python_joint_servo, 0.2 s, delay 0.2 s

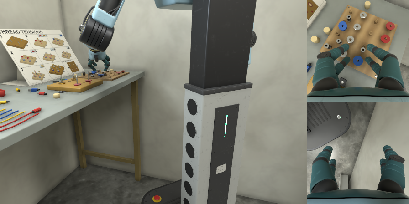R joints -12 5 -13 26 -53 -2 92, 134 -260 528, 22 -1 -98, 88 -42 20, 112, tips 19 -66 131, 19 66 131, -19 66 131, -19 -66 131. L joints -9 29 -2 106 36 -55 79, 499 285 906, 61 -21 -76, -32 -95 0, 39, tips 19 28 131, 19 -27 131, -19 -28 131, -19 27 131. Torso joints 829. Base. Camera -653 503 1076, 86 -40 -31, -42 -91 -1
right.servo_j([-0.202, 0.092, -0.223, 0.445, -0.925, -0.026, 1.602])
right.gripper.move(0.112)
right.move_thumb(0.019, -0.066, 0.131)
right.move_index(0.019, 0.066, 0.131)
right.move_middle(-0.019, 0.066, 0.131)
right.move_ring(-0.019, -0.066, 0.131)
left.servo_j([-0.156, 0.506, -0.036, 1.856, 0.623, -0.956, 1.372])
left.gripper.move(0.039)
left.move_thumb(0.019, 0.028, 0.131)
left.move_index(0.019, -0.027, 0.131)
left.move_middle(-0.019, -0.028, 0.131)
left.move_ring(-0.019, 0.027, 0.131)
torso.move(0.829)
base.move(0.000, 0.000, 0.000)

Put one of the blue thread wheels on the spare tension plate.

right.servo_j([-0.202, 0.091, -0.222, 0.446, -0.926, -0.026, 1.602])
left.servo_j([-0.162, 0.491, -0.050, 1.810, 0.618, -0.908, 1.348])
left.gripper.move(0.038)
left.move_ring(-0.019, 0.028, 0.131)
